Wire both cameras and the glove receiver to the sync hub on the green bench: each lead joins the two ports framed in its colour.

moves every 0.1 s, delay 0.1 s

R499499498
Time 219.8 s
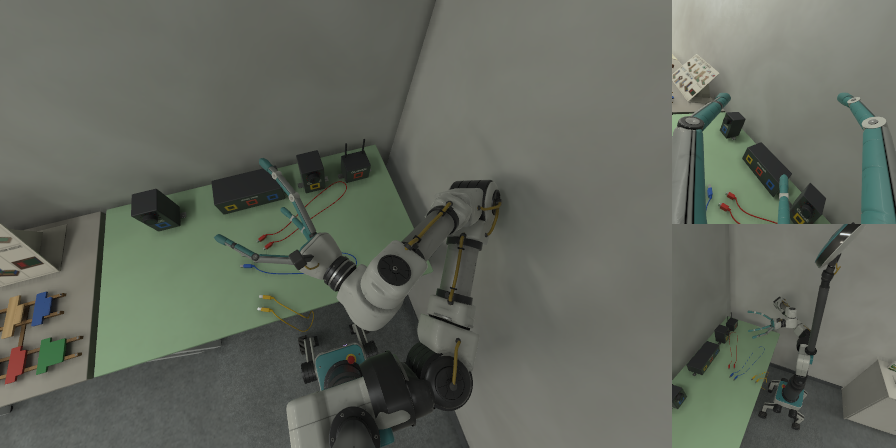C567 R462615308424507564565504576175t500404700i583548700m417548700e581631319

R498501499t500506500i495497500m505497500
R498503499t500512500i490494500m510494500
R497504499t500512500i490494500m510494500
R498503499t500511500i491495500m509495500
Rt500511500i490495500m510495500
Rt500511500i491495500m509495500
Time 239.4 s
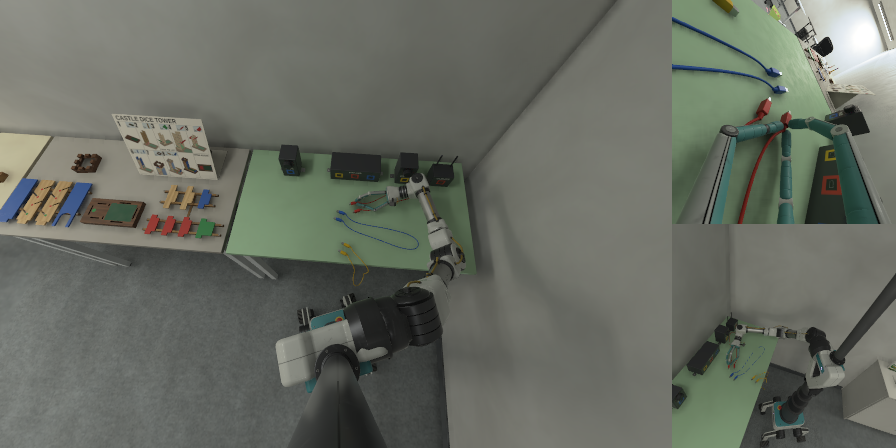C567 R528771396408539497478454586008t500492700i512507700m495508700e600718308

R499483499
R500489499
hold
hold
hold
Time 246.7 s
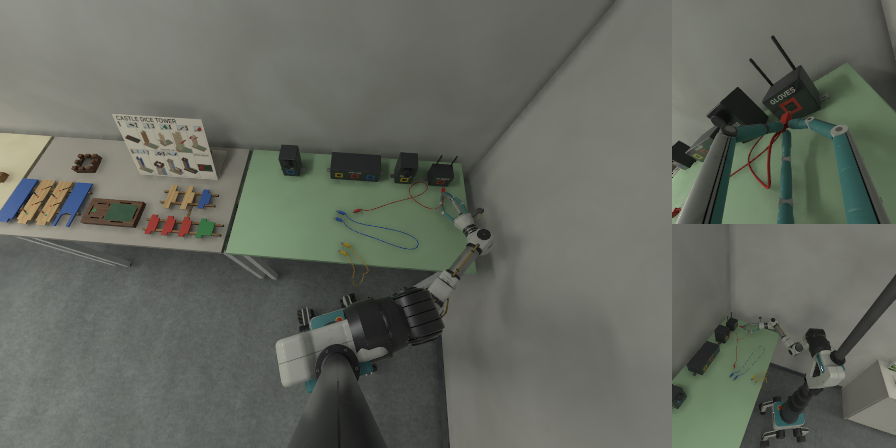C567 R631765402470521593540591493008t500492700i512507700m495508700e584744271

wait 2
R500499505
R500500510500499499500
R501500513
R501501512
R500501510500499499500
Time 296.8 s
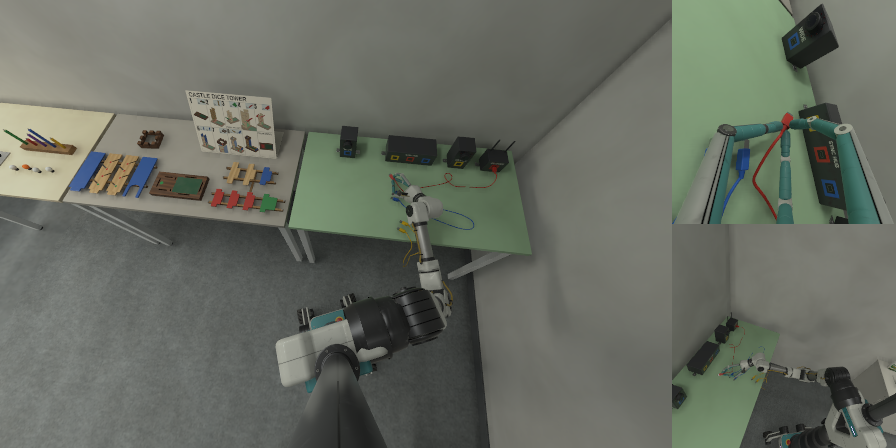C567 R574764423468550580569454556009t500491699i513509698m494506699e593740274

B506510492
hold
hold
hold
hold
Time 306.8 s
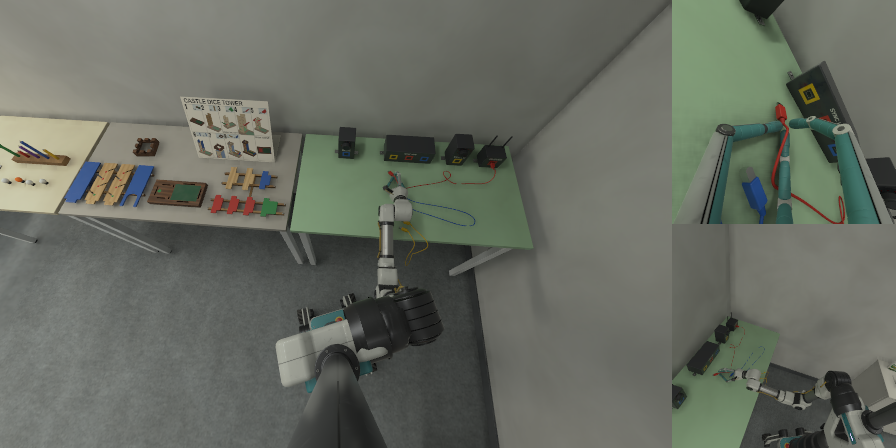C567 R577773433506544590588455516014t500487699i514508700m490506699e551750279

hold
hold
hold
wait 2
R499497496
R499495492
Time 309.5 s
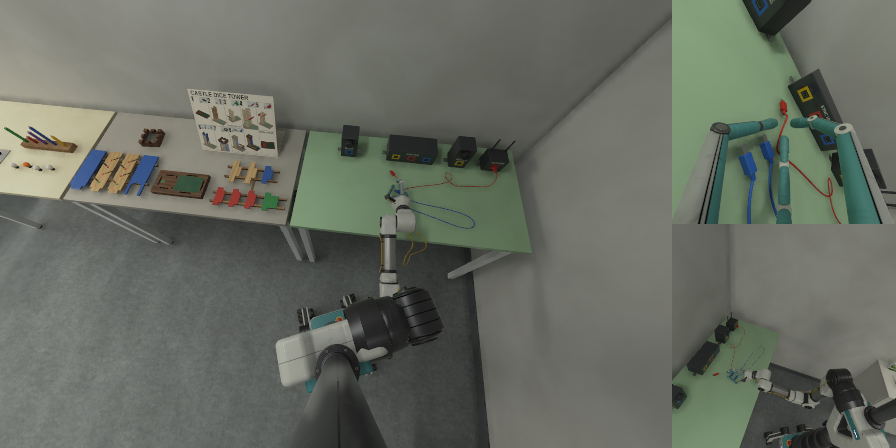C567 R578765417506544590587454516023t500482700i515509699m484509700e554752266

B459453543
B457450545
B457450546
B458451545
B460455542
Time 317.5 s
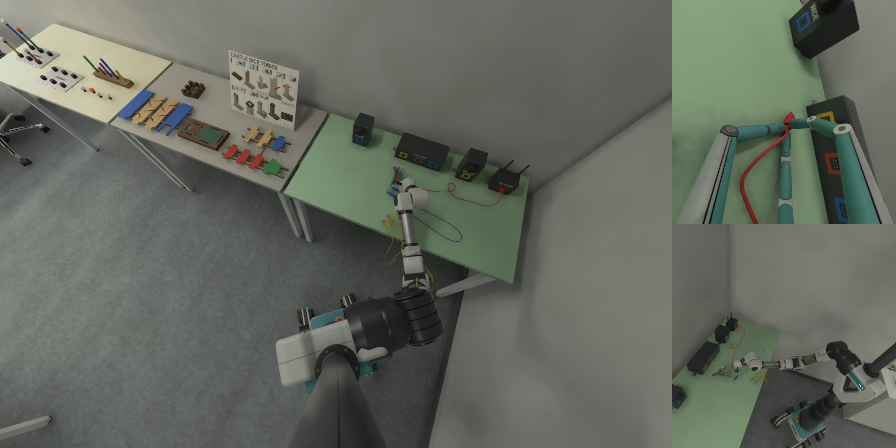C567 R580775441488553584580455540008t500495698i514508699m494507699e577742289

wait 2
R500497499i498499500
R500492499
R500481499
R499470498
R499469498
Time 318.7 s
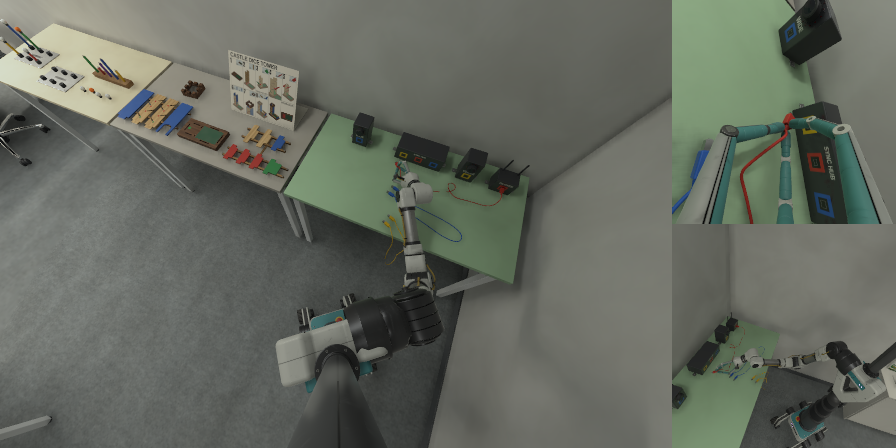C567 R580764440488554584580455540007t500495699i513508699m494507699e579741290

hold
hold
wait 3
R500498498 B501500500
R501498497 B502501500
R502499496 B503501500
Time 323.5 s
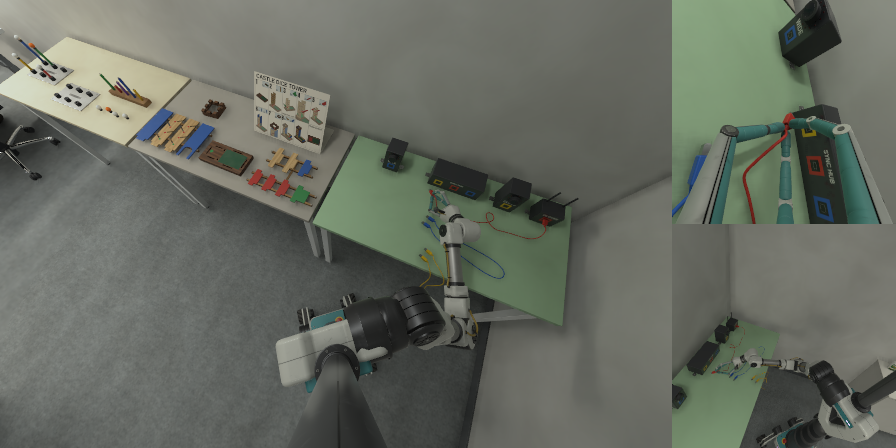C567 R618764399488554584580455540007t500495699i513508699m494507699e604733249

R511499486 B513506500
R511498486 B512506500
R511499486 B511505500
R510498487 B511505501
R509498488 B510505501
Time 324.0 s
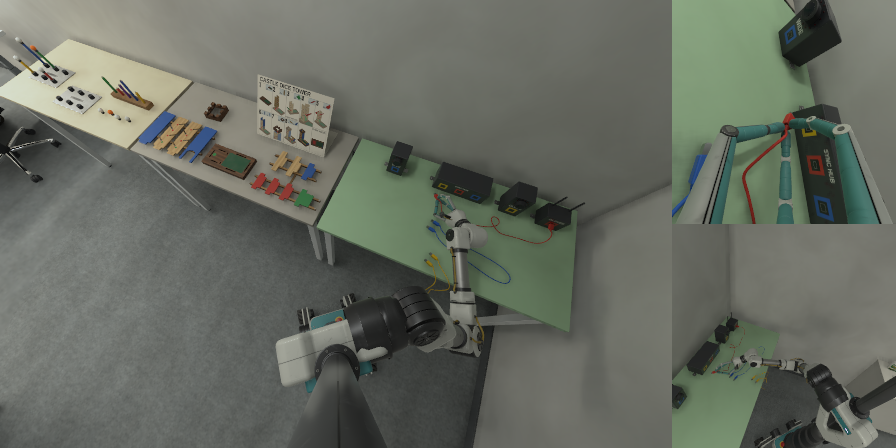C567 R623764394488554584580455540007t500495698i513508699m494507699e606730244

R508499489 B510505500
R508498489 B509505500
R507498490 B509504500
R507499491 B508504500
R506498492 B507503500
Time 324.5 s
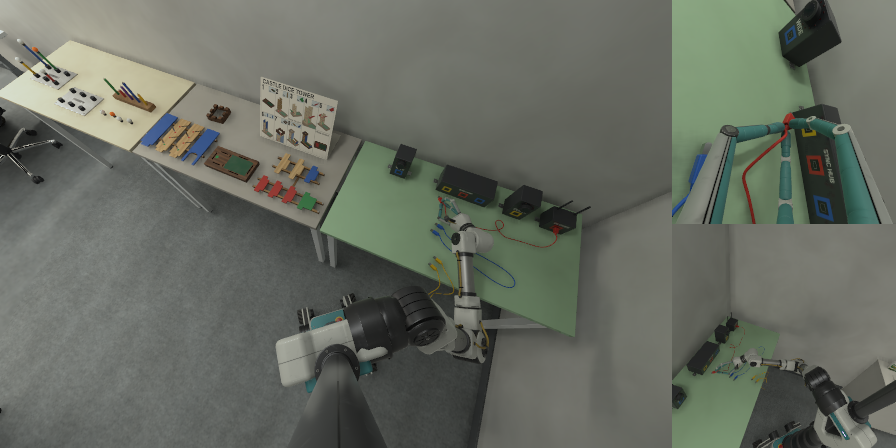C567 R627764389488554584580455540007t500495699i513508699m494507699e608728240

R506499492 B506503500
R504498493 B505503500
R504499494 B504503500
R502498495 B504502500
R502498496
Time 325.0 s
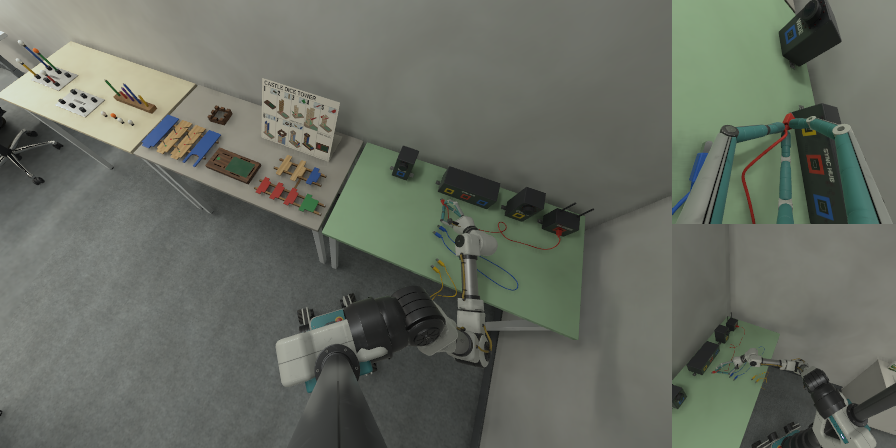C567 R630764387488554584580455540007t500495698i513508699m494507699e608726238

R501499497 B502501500
R501499498
hold
hold
R500486498501504500500
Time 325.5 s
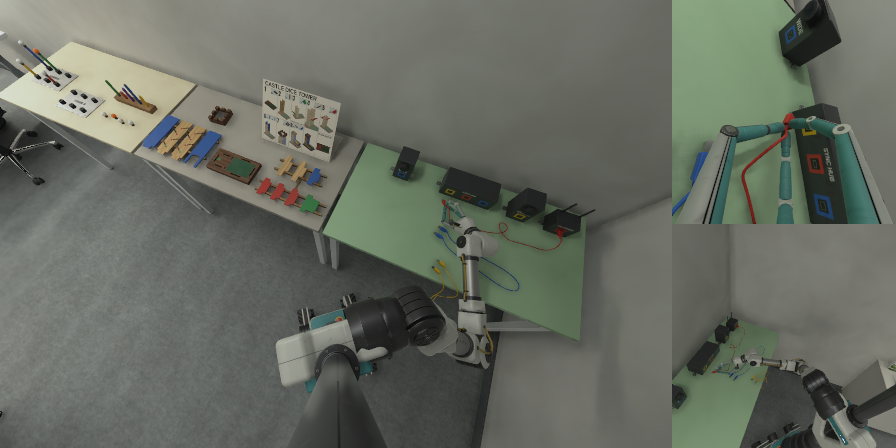C567 R631764386488554584580455540007t500495699i513508699m494507699e609726237

R501474496502508500500
R504466491503515500500
R508467486504519501500
R513476484505522501500
R516486484505524500500
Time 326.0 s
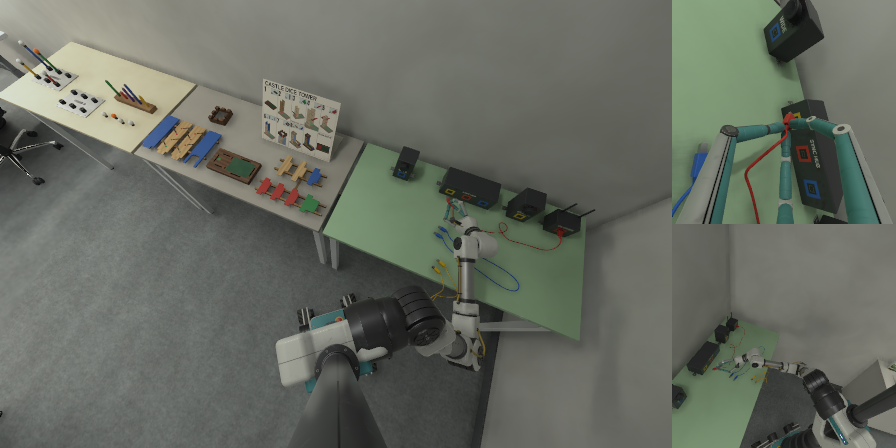C567 R633755384499552586584454529007t500495699i513508699m494507699e602731235

R518498486505524499500
R520506489505525499500
R521516495505524499500
R521523501505524499500
R519527508504521499500
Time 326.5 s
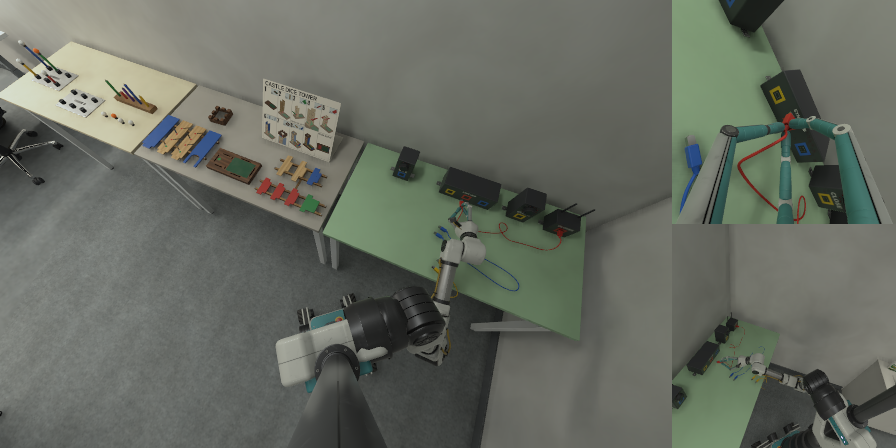C567 R643754378528545585588453496007t500495699i513508699m494507699e579745240

R515527513503518499500
R510522514502513498500
R506516512501508499500
R503509508501505499500
hold
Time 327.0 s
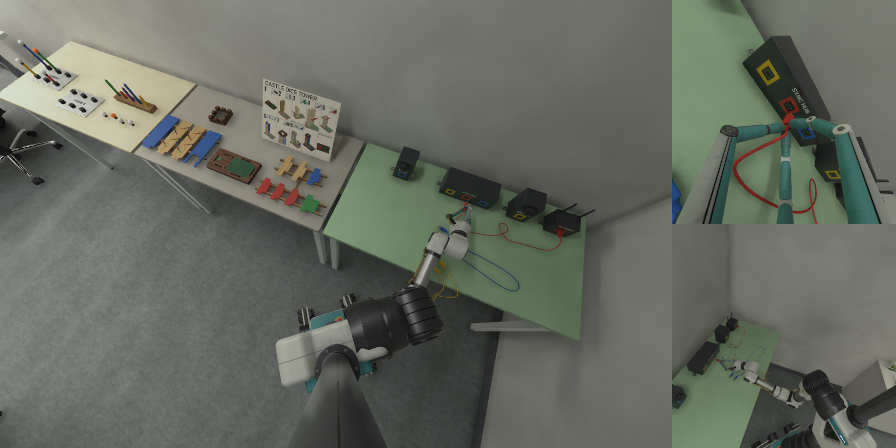C567 R651764382547541578584453474007t500495699i513508699m494507699e560752256

R500501501
hold
hold
hold
hold
R500500505500500499500
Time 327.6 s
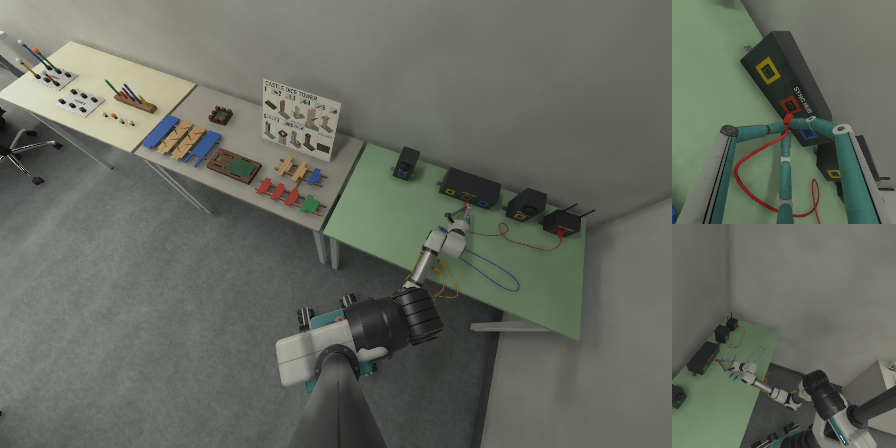C567 R652765383549541577584453472007t500495699i513508699m494507699e558752258

R500501511
R500502515500500498500
R500502514
R501501510500500498500
R501500506
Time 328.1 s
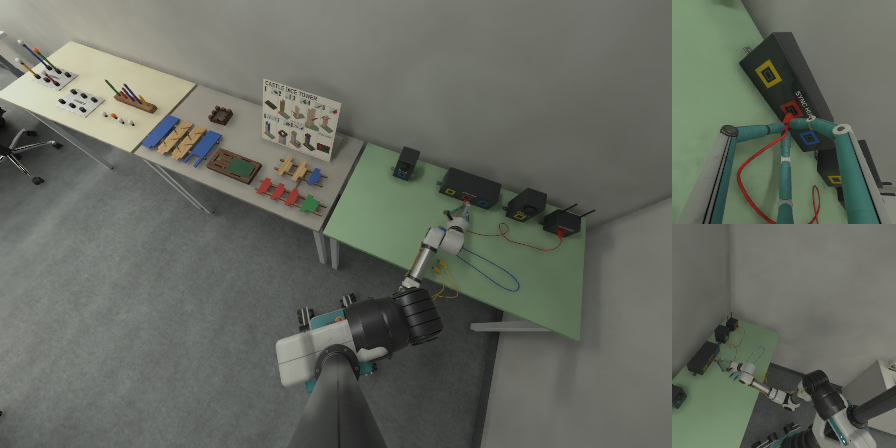C567 R652766387550540577583451472007t500495699i513508699m494507699e558752262

R501500503
R500500502
R500499501
hold
hold
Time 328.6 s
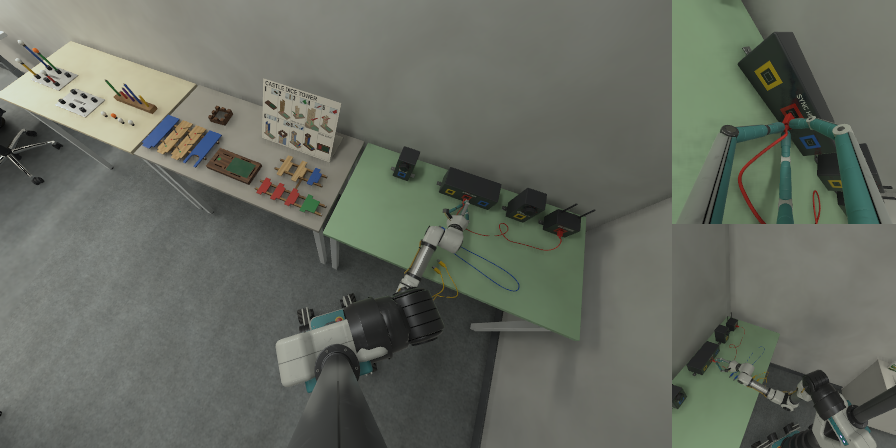C567 R653767389550540577582450472007t500495699i513508699m494507699e558752265

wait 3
R500498499
R501498499
R502499500
R502499500
R502500500
R502500501
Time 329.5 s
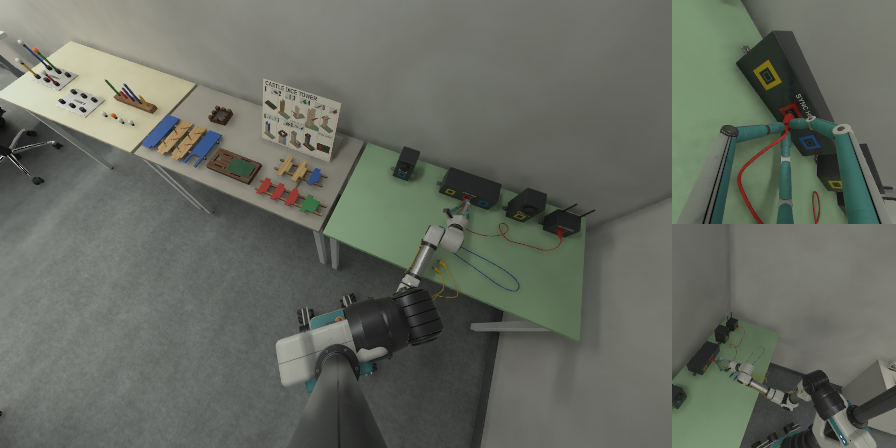C567 R653767390550540577582450472007t500495699i513508699m494507699e558752265

R502500501
R502500501
R502499501
R502499501
R502499502
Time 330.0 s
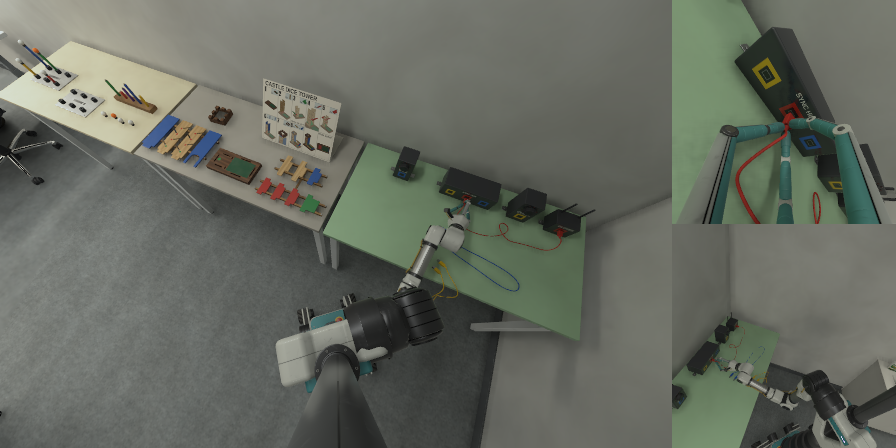C567 R654768390550540577582451472007t500495699i513508699m494507699e559752266

R501499502501500499500
R501498503502500499500
R500498502503499498500i499500500
R500499503505499496500i498500500
R500500502508499495500m507494497
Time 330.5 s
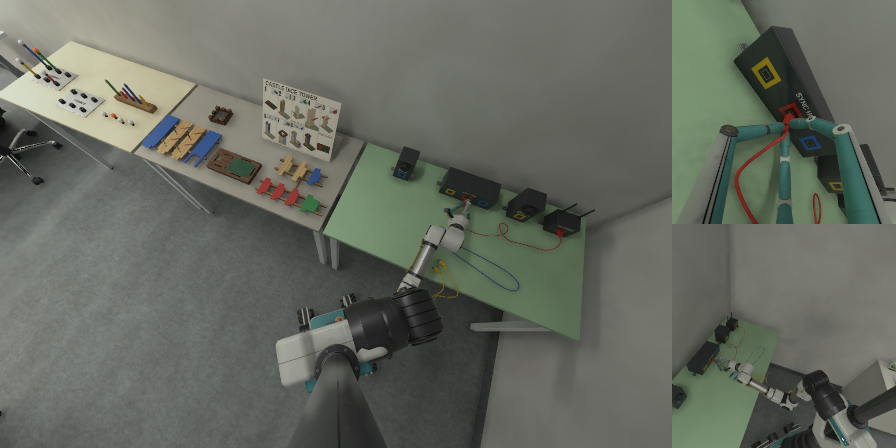C567 R655768391550539577582450472007t500495698i513508699m494505699e560752266

R500501502510499494500t500504499i497499500m507495497
R500500502511499493500
R500500501511499493500
R501500501510499493500
R501500501507499495500
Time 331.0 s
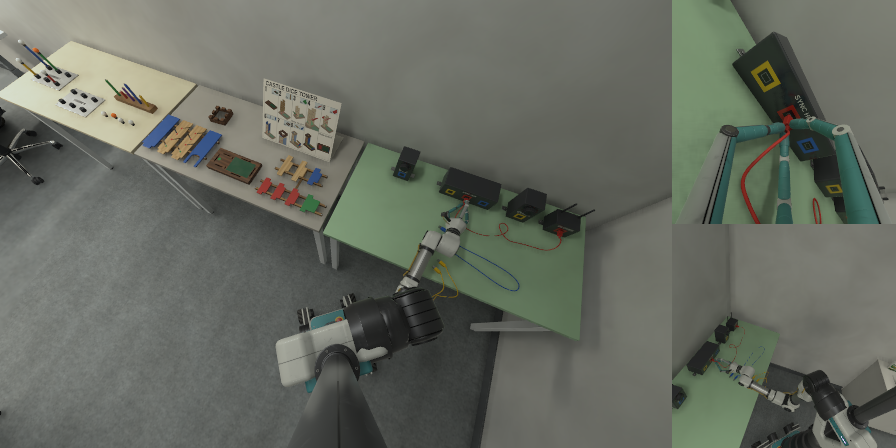C567 R655768392551525582579448467006t500495698i513509700m494504699e557752264

hold
hold
R502497501501500499500
hold
Ri499498498
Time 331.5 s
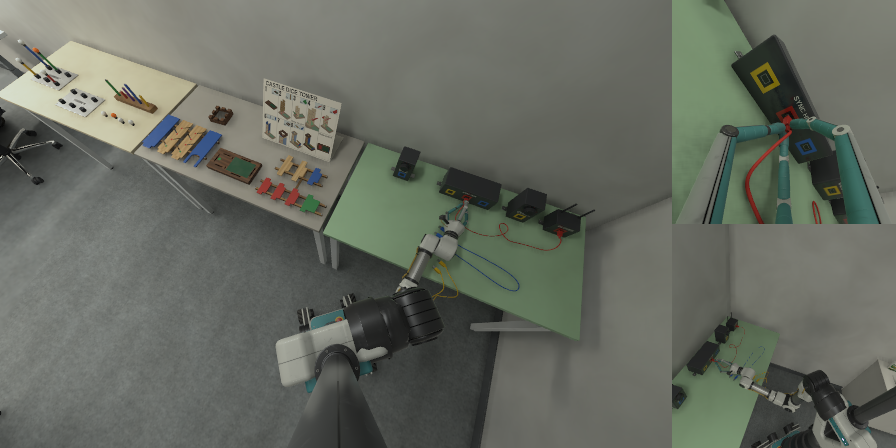C567 R655768392551518584577447465005t500496698i513509700m494503699e557752262

Ri500497498
Ri500496498
Ri498496501
hold
Rt500502499i498499501
Ri497499500
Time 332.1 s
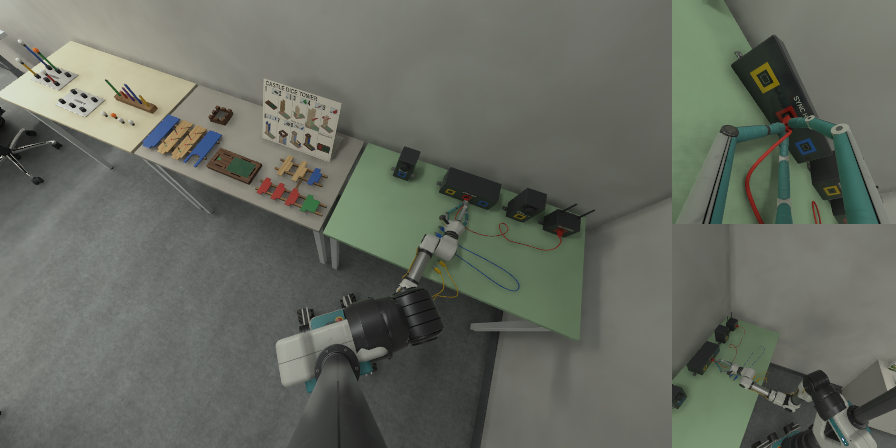C567 R655768392551518584577447465005t500496698i514506700m494503699e557752262

Rt500502500
hold
hold
hold
hold
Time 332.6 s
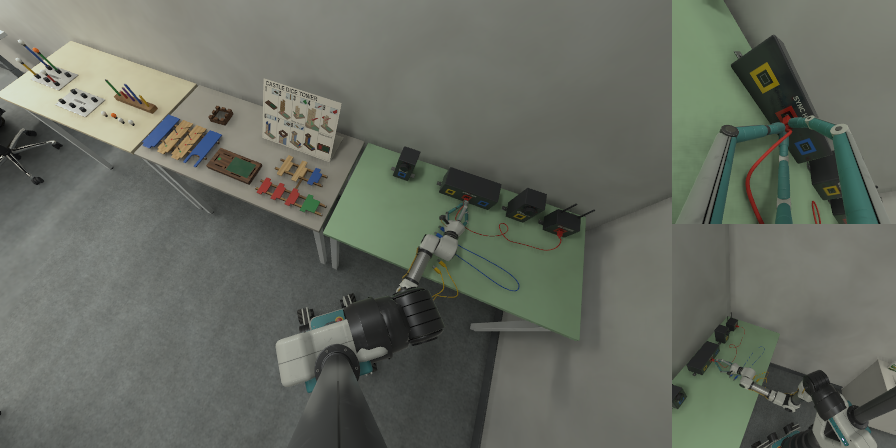C567 R655768392551518584577447465005t500495698i514507701m494503699e557752262

hold
hold
hold
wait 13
R502498502501500501500
R503498503
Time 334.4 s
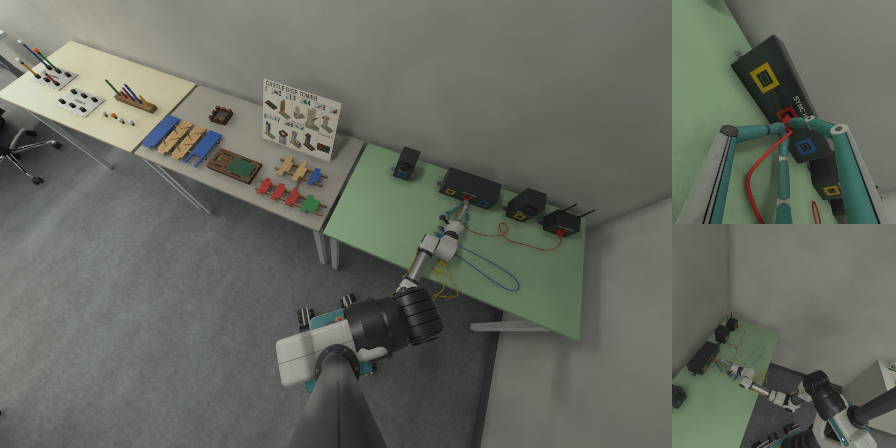C567 R655768392551518584577447465005t500495698i514507701m494503699e557752262

R503497503501500502500
R504497504501501502500
R504497505502501503500
R505497506
hold
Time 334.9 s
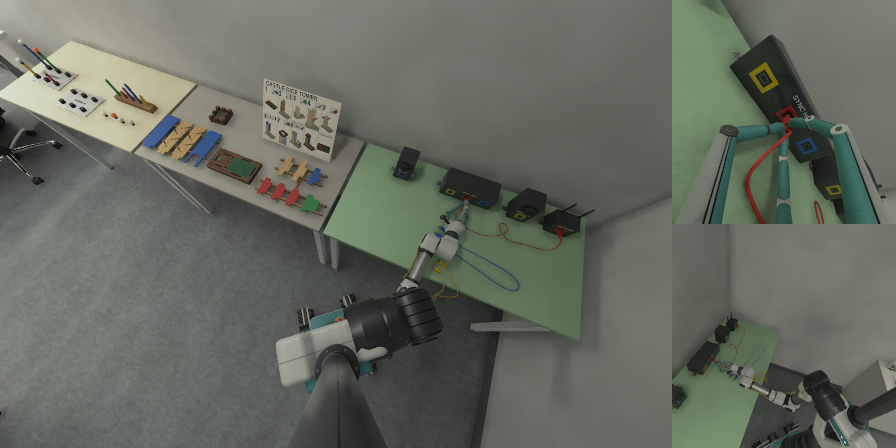C567 R655768392551519584578450464005t500495698i514507701m494503699e558752263

R505496506
R505496506501500500500
hold
hold
hold
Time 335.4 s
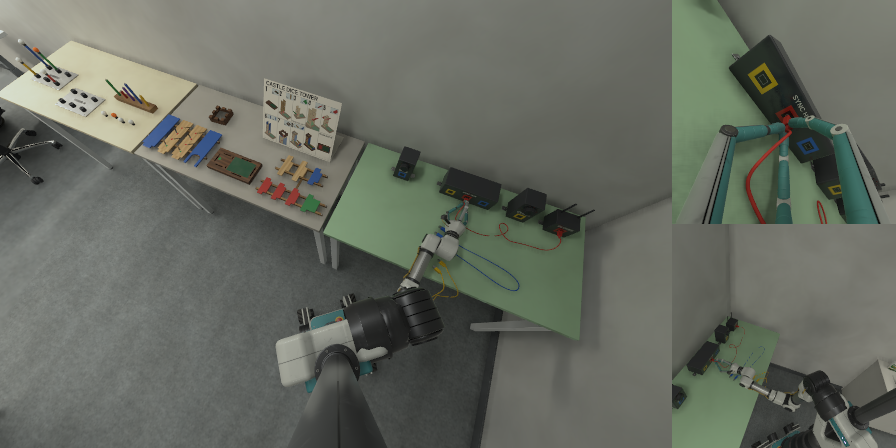C567 R656768392550519584579451463005t500495698i514507701m494503699e559752263

R504497505500500500500
R503497503
R502497502499501500500
R502498501498501500500
R501498501498501501500
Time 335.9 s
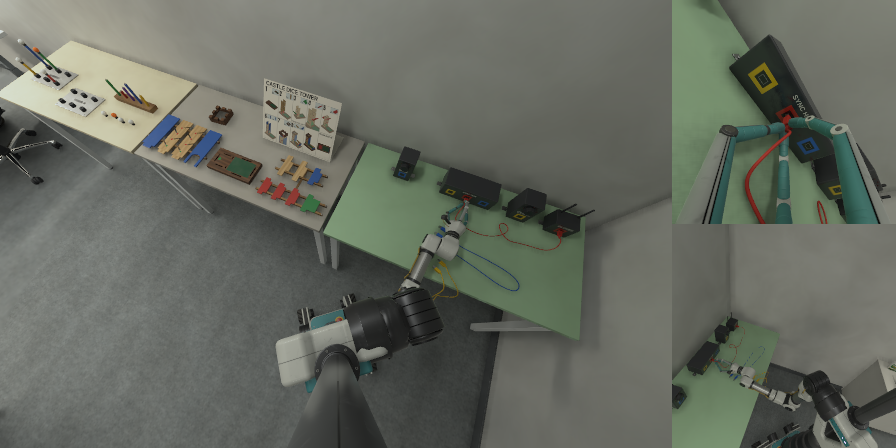C567 R656768392550519584580452464005t500495698i514507701m494503699e559752262

R502498501497500501500
hold
hold
R501498502499500500500
hold
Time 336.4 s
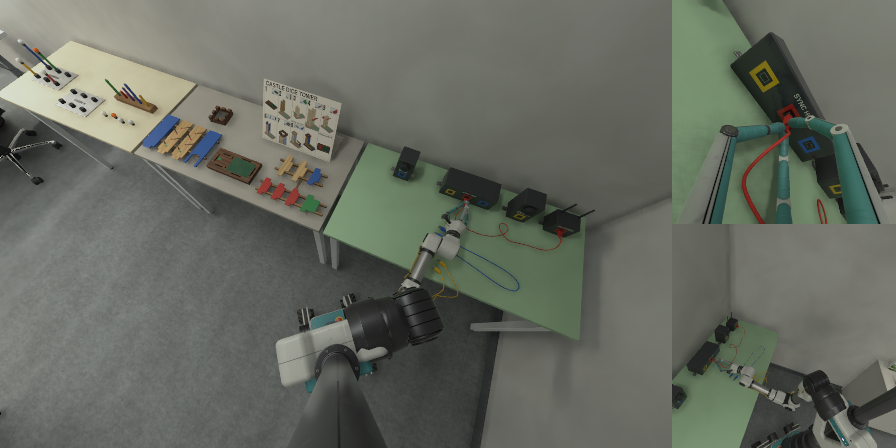C567 R655769392550523584580451465005t500495698i514507701m494503699e559752262

R501497503
hold
R502497503
hold
hold
hold
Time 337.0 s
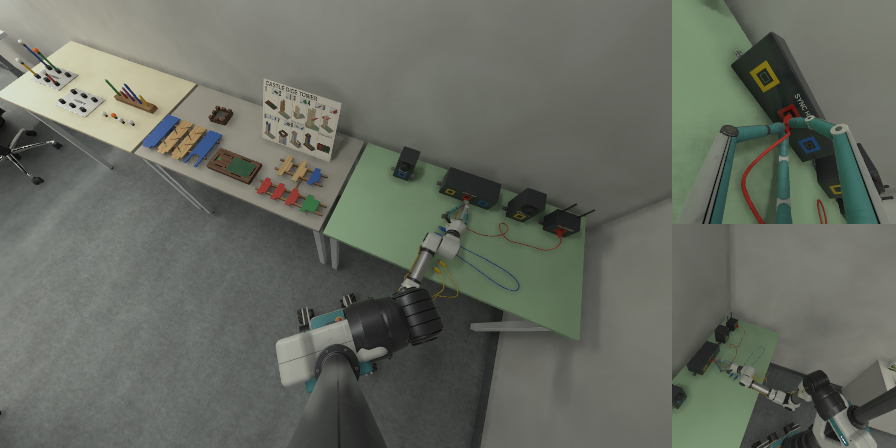C567 R655769392550523584580451466005t500495698i514507701m494503699e559752262

hold
R501497503501501499500
R502496503502501499500
R502496503503500499500
R503496504504500498500
R503496505
R504496506503500498500
